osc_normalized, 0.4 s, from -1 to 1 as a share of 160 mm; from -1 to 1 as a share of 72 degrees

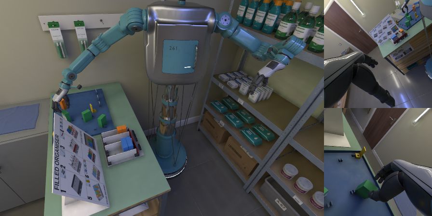R 107 -714 107, 0 1 -100, 69 -72 -1, 36, tips 15 21 125, 21 72 125, 4 72 126. L 400 330 422, 0 0 -100, -42 91 0, 96, tips 15 12 123, 21 -106 124, 4 -106 125. Base. Camera 1044 -264 857, -76 15 -63, 14 99 6

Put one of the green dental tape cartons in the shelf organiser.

[0.007, -0.012, -0.171, -0.009, -0.002, 0.007, 0.25, 0.000, 0.000, 0.000, 0.000, 0.000, 0.000, 0.000, 0.000, 0.000, 0.000, 0.000, 0.000, 0.000, 0.000, 0.000, -1.00, 0.000, 0.000, 0.000, 0.000, 0.000, 0.000, 0.000, 0.000, 0.000, 0.000, 0.000, 0.000]
